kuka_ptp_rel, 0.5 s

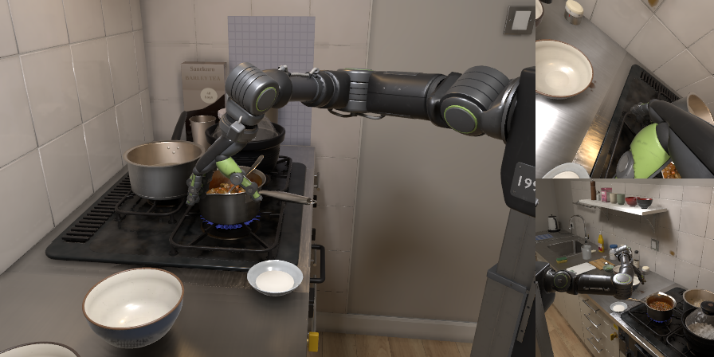R joints 149 96 39 106 -115 -95 70, 416 -418 165, -16 20 -97, 46 -85 -26, 83, tips 16 -18 107, 25 115 102, 7 117 105, -11 113 104, -32 110 81. Torso joints 835. Camera 814 208 513, -58 -72 -38, -78 62 0

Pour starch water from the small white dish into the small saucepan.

PTP_REL {A1 -8.92, A2 -3.78, A3 -9.38, A4 20.42, A5 -13.46, A6 -1.47, A7 27.42}
SET_ring({ring_x 0.1, ring_y -0.2, ring_z -0.3})
